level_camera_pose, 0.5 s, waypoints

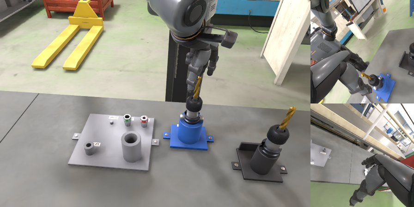R -332 176 710, 0 100 0, -50 0 -87, 96, tips 17 -13 122, 29 106 124, 6 107 125, -18 107 121. L 112 294 442, 0 100 0, -54 1 -84, 71, tips 17 -3 124, 28 -91 125, 6 -91 124, -13 -40 66. Base. Camera 519, 1 65 76, 100 -2 0
R417544428500600500450500413096t500500500i500500500m500500500r500500500 L528573361500600500446501416071t500500500i500500500m500500500r500500500 B500500500

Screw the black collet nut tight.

R417544427 L532556371500600501477501403071r500500501 B500500499
